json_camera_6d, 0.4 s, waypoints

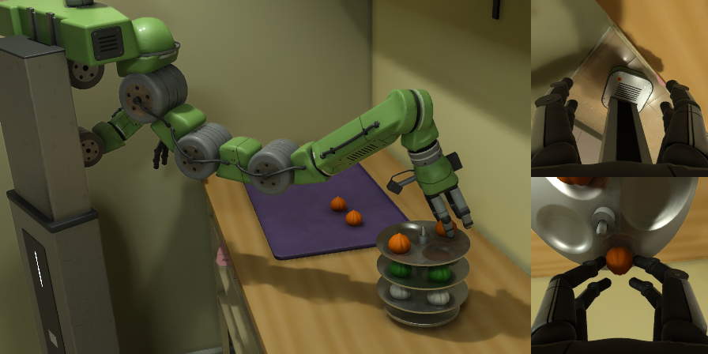R 367 87 1386, 43 82 37, -8 -38 92, 35, tips 18 -25 146, 18 26 146, -18 22 145, -18 -21 146. L -256 -30 2106, 6 92 38, 83 17 -53, 126, tips 18 74 147, 18 -74 147, -18 -74 147, -18 74 147. Base. Camera 1663, -6 -92 -38
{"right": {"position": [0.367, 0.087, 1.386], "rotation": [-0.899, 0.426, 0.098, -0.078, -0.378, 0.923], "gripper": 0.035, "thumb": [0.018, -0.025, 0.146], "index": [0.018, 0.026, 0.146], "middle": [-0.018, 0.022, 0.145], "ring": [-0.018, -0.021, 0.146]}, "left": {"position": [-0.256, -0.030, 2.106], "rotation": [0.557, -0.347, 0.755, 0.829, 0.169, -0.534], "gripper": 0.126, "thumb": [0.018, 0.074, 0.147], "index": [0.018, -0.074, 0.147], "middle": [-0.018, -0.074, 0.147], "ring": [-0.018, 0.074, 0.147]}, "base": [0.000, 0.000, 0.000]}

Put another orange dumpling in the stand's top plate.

{"right": {"position": [0.367, 0.091, 1.388], "rotation": [-0.899, 0.426, 0.099, -0.078, -0.377, 0.923], "gripper": 0.040, "thumb": [0.018, -0.027, 0.146], "index": [0.018, 0.028, 0.146], "middle": [-0.018, 0.025, 0.145], "ring": [-0.018, -0.022, 0.146]}, "left": {"position": [-0.256, -0.030, 2.107], "rotation": [0.560, -0.344, 0.754, 0.827, 0.171, -0.536], "gripper": 0.126, "thumb": [0.018, 0.074, 0.147], "index": [0.018, -0.074, 0.147], "middle": [-0.018, -0.074, 0.147], "ring": [-0.018, 0.074, 0.147]}, "base": [0.000, 0.000, 0.000]}
